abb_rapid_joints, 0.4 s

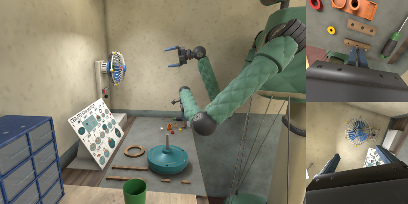R joints 19 -7 -28 134 -21 -76 78, 701 1 1346, 98 11 -17, -10 -42 -90, 110. L joints 40 21 -71 106 45 -98 -92, 587 -64 895, 0 -1 -100, 25 -97 1, 8. Torso joints 900. Base. Camera 401 1270 1403, 30 -92 -27, -95 -31 0
T_ROB_R: MoveAbsJ [18.8,-6.6,-27.5,134.1,-21.3,-75.7,78.2], vmax, fine, tool0;
T_ROB_R: g_MoveTo 110.0;
T_ROB_L: MoveAbsJ [40.1,21.3,-71.2,106.1,44.7,-97.8,-92.0], vmax, fine, tool0;
T_ROB_L: g_MoveTo 7.6;
Set_torso [900.0];
Set_base [0.0,0.0,0.0];

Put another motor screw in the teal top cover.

T_ROB_R: MoveAbsJ [18.8,-6.5,-27.6,134.1,-21.4,-75.6,78.3], vmax, fine, tool0;
T_ROB_L: MoveAbsJ [39.1,24.7,-68.2,109.3,45.5,-99.7,-88.0], vmax, fine, tool0;
T_ROB_L: g_MoveTo 0.1;
Set_base [0.0,-0.1,0.0];
